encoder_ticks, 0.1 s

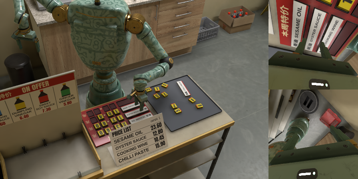R joints 22 125 -21 138 -89 77 -170, 273 -388 1100, 0 0 -100, 0 -100 0, 110. L joints 11 45 -14 115 92 -129 28, 366 340 862, 1 0 -100, -72 -69 -1, 48. Torso joints 369. Base. Camera 1574 554 2140, -72 -15 -68, -22 97 3
2303,3465,1803,3620,1035,2926,110,110,2169,2557,1883,3360,3092,585,2368,48,369,0,0,2048

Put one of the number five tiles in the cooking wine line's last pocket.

2300,3464,1803,3620,1032,2924,113,110,2000,2619,2033,3399,3088,665,2268,48,371,0,0,2048
